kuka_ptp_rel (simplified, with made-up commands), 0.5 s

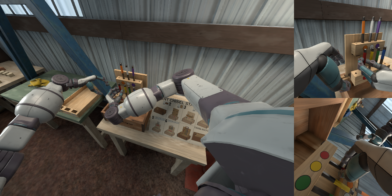R joints 82 36 -104 110 -22 -96 15, 729 -176 247, 59 -81 2, 81 58 -5, 8, tips 22 43 153, 30 72 155, 6 72 154. L joints 73 19 -56 59 114 -60 -34, 810 -77 259, -30 -56 -77, -53 77 -36, 69, tips 21 -13 153, 30 -102 154, 6 -103 154. Torso joints 551. Base. Head -32 44. Camera 122 -44 734, 61 -38 -69, -53 -85 0

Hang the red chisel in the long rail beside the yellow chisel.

R: PTP_REL {A1 -0.15, A2 -0.06, A3 -0.20, A4 -0.11, A5 -0.50, A6 0.08, A7 0.16}
R: GRIP(6.0)
R: SET_thumb({thumb_x 0.9, thumb_y -4.6, thumb_z 1.9})
R: SET_index({index_x 0.1, index_y 2.1, index_z 1.0})
R: SET_middle({middle_x -0.1, middle_y 1.2, middle_z 1.8})
L: GRIP(69.2)
